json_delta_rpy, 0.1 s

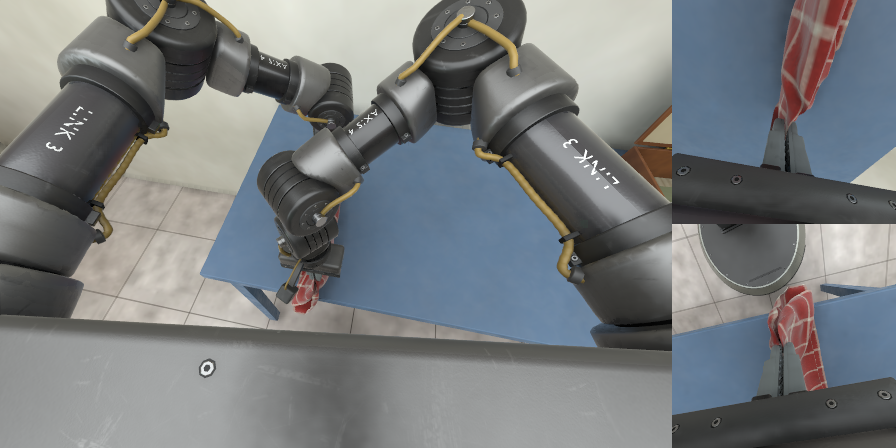R 311 56 141, 1 0 -100, 14 99 0, 2. L 593 22 134, 28 -4 -96, 14 99 0, 2. Base. Head 3 60. Camera 117 3 697, 50 3 -87, 5 -100 0

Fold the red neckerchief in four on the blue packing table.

{"right": {"position": {"x": -0.7, "y": -4.8, "z": -4.4}, "grip": 0.00}, "left": {"position": {"x": -0.8, "y": -5.2, "z": -3.5}, "grip": 0.00}}
